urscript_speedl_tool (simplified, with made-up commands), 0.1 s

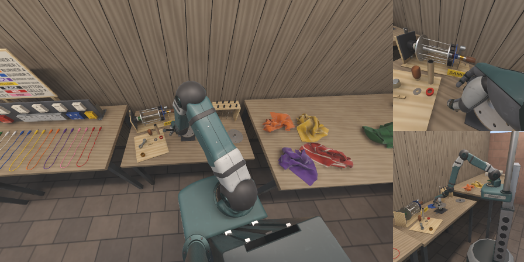R -193 795 562, -43 90 -1, -3 0 100, 23, tips 15 20 124, 15 73 126, 6 44 74. Camera 926, 0 82 58, 100 0 0

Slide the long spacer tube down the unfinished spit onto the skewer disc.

speedl(in_tool([0.125, 0.150, 0.064, 0.06, -0.01, -0.06]), a=5)
rq_move(193)
set_thumb([0.000, 0.000, 0.000])
set_index([0.000, 0.000, 0.000])
set_middle([0.000, 0.000, 0.000])
